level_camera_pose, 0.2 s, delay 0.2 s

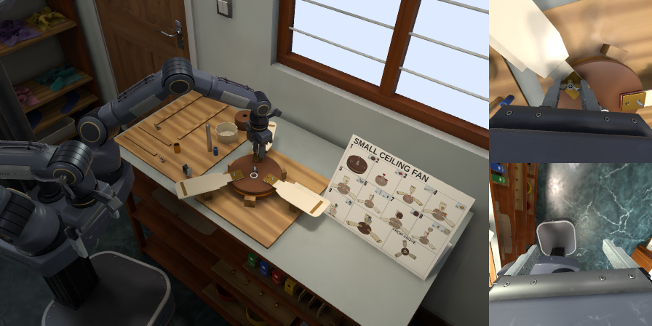R -345 801 603, 0 100 0, -39 0 -92, 110. L 45 1098 1202, 1 100 0, 53 0 -85, 32. Base. Camera 1201, -1 69 72, 100 1 0
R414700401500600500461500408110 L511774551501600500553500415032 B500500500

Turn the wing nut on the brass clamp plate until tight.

L511774551500600499459500409022
